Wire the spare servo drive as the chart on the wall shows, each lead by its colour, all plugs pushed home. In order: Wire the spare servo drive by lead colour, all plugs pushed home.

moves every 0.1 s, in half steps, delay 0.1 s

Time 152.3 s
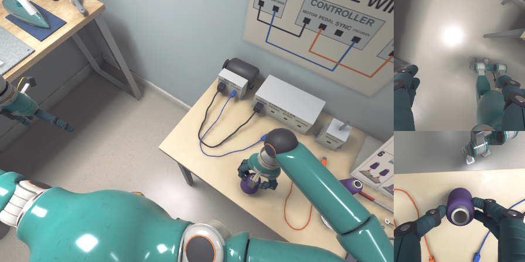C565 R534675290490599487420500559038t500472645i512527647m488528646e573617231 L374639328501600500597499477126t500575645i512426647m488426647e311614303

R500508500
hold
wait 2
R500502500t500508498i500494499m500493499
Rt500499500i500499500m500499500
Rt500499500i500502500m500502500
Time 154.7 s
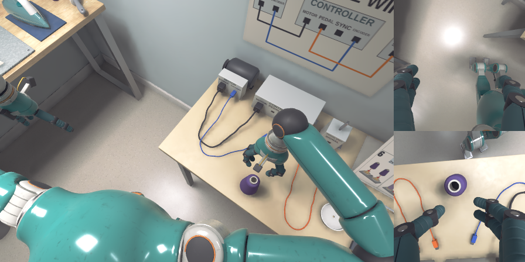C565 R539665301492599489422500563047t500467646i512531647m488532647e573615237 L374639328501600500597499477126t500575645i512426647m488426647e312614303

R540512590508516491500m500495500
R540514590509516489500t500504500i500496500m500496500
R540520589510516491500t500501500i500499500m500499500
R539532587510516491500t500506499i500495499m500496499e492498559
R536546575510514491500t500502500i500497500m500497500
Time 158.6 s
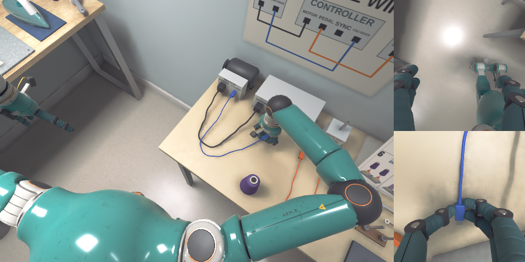C565 R554697337505600502447500585009t500487644i512514646m488513646e572621266 L374639328501600500597499477126t500575645i512426647m488426647e312614303

R513448496502488501500
R529442494502478501500
R545456489503470503500
R558476486501468504500
R564492484501468504500
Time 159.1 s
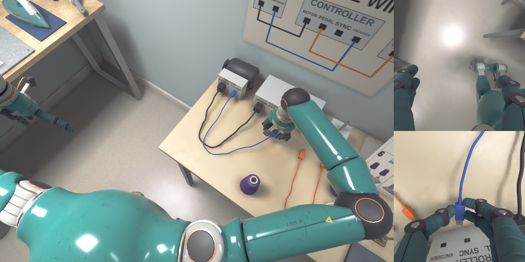C565 R562684335502600505433498574009t500487645i512514646m488513646e573618260 L374639328501600500597499477126t500575645i512426647m488426647e311614303

R565500486502468501500
R562506491502472501500
R553512497502476501500e500498494
R537516504502486499500
R519514507500494500500
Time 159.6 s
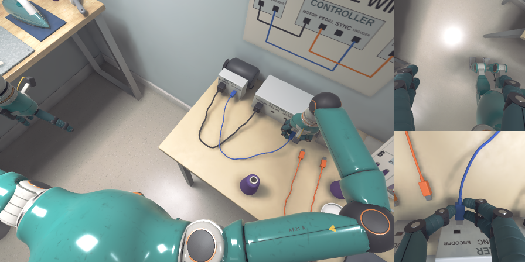C565 R578686333499600507416495554009t500487645i512514646m488513646e574619255 L374639328501600500597499477126t500575645i512426647m488426647e311614303

R509510504
hold
hold
hold
R505502509502500499500
R509504518504500499500
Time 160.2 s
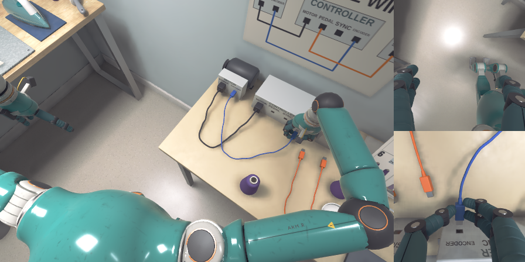C565 R579687334499600507416495553009t500487645i512514646m488513646e574619256 L374639328501600500597499477126t500575645i512426647m488426647e311614303

R511504518
R510500514
R507500510
R507500509
R507500509
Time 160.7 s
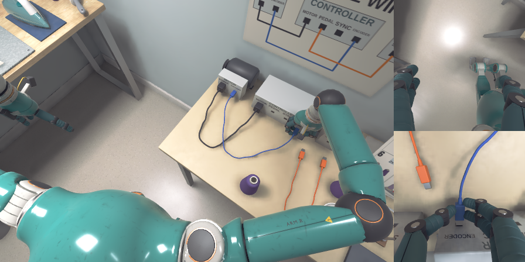C565 R582688338499600509416494553009t500487645i512514646m488513646e573620259 L374639328501600500597499477126t500575645i512426647m488426647e311614303

R507500509
hold
R504498505t500522489i500480491m500481491
hold
hold
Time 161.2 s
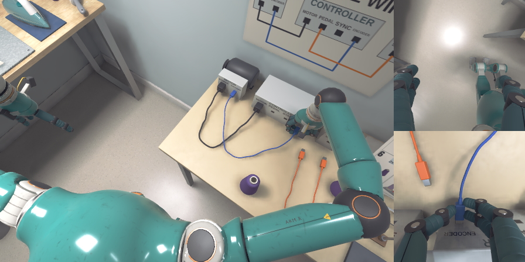C565 R583688339499600508416495553009t500487645i512514646m488513646e573620261 L374639328501600500597499477126t500575645i512426647m488426647e311614303

hold
R504500505
R509500510
R510498514
R513498517
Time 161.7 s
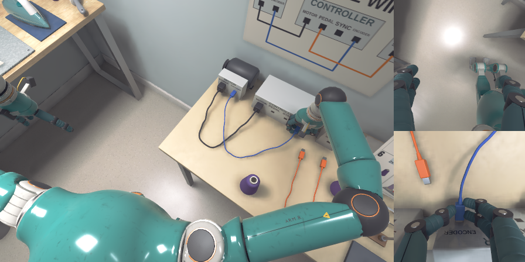C565 R583688340499600508416495553009t500487645i512514646m488513646e573620262 L374639328501600501597499477126t500575645i512426647m488426647e311614303

R514500519
R513500517
Rt500523488
hold
R507498509
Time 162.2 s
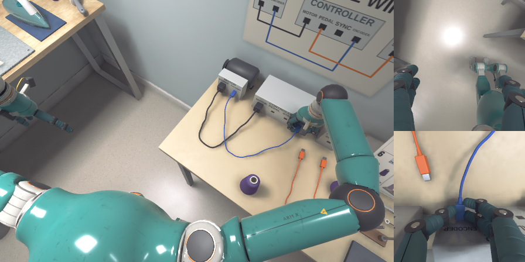C565 R584688341498600507415495553009t500487645i512514646m488513646e573621264 L374639328501600501597499477126t500575645i512426647m488426647e311614303

R501498504
R500500500
R498498499
hold
hold
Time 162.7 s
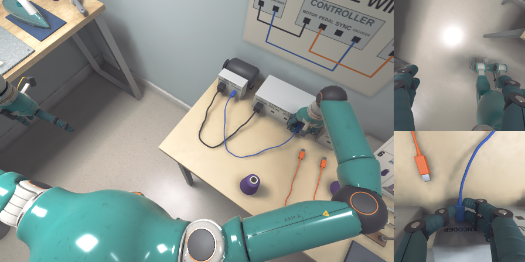C565 R584688340499600509415495553009t500487645i512514646m488513646e573620262 L374639328501600500597499477126t500575645i512426647m488426647e312614303

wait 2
Rt500518491i500486494m500486494
Rt500506497i500495498m500495498
Rt500499500i500501500m500501500
R500500500t500498500i500502500m500502500
R500500500t500497500i500503500m500503500
Rt500497500i500504500m500504500
Rt500495500i500504500m500504500
hold
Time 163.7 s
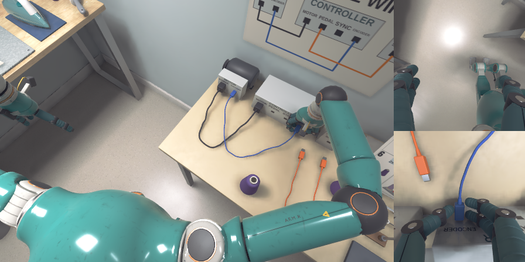C565 R584688340499600509416494553018t500482645i512518647m488517646e573620262 L374639328501600500597499477126t500575645i512426647m488426647e311614303

Rm500502500
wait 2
R500498500
R499494498
R500480494
R504466486
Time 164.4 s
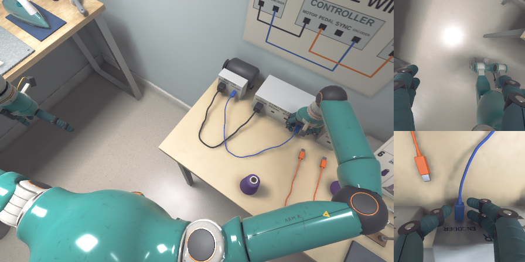C565 R584687340499600509416494553024t500479645i512520647m488520647e573620262 L374639328501600500597499477126t500575645i512426647m488426647e311614303

R520462461499498498500
R540470435498494499500t500496501i500504500m500504500
R554482420498492499500
R561496414497490497500i500503500
R561506414497490497500t500499500
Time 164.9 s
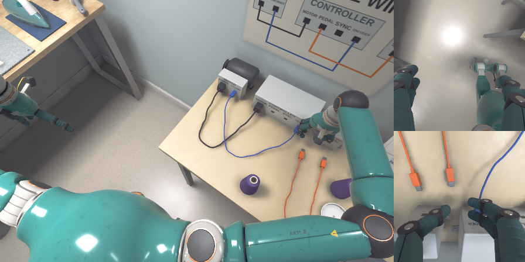C565 R591679328500600508414496550029t500476646i512522647m488522647e574618250 L374639328501600500597499477126t500575645i512426647m488426647e311614303

R558512419497490497500
R545528439497492497500
R528542461498494499500
R513542482
R504532493
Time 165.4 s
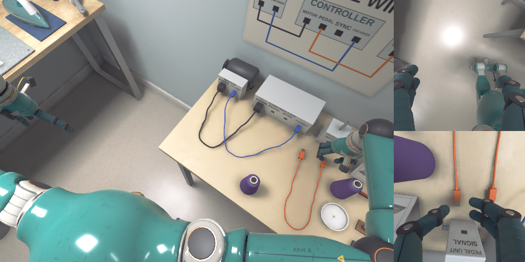C565 R605685309502600506410499543031t500475646i512523647m488524647e574618238 L374639328501600500597499477126t500575645i512426647m488426647e311614303

R501518498
R500506500
hold
hold
R500512500498502501500t500503500i500497500m500497500
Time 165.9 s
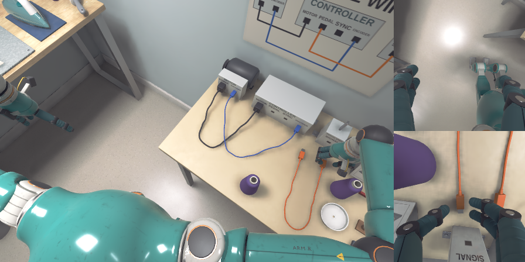C565 R605689308502600506410500543031t500475646i512523647m488524647e574618238 L374639328501600500597499477126t500575645i512426647m488426647e311614303

R500524500498506499500t500507498i500495499m500495499
R498528501t500503500i500497500m500497500
R498526501500504500500t500508497i500494498m500494498
R499522498t500498501i500500501m500500501
R500516500
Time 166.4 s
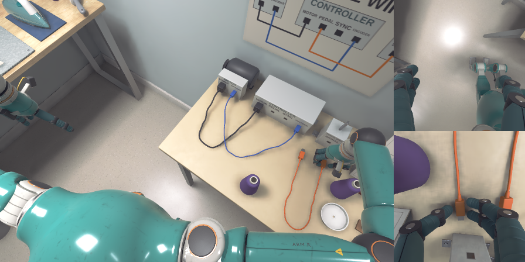C565 R605695308503600504411500546019t500482644i512518646m488518646e575619240 L374639328501600500597499477126t500575645i512426647m488426647e311614303

Rm500502501
Ri500501500
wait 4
R499500498t500505500i500496500m500496500
Ri500495500m500495500
Rt500505500i500495500m500495500
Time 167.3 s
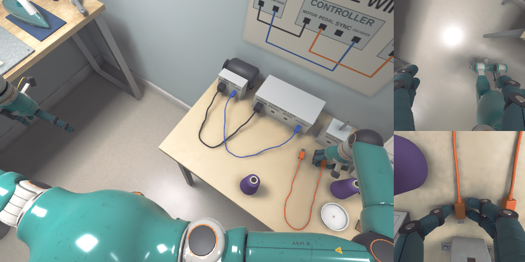C565 R605697308503600504411500546023t500479646i512520647m488519647e575619240 L374639328501600500597499477126t500575645i512426647m488426647e311614303

Rt500505500i500495500m500495500
Rt500505500i500495500m500495500
Rt500501500i500497500m500499500
Rt500509496i500493497m500493497
Rt500519491i500486494m500486494
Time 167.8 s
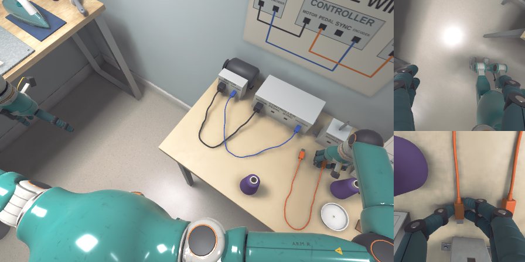C565 R605697308503600505411500546013t500484646i512514647m488515647e575619240 L374639328501600500597499477126t500575645i512426647m488426647e311614303

Rt500526486i500481491m500480491
Rt500524487
Rt500524487i500480491m500480491
hold
hold
R501480502
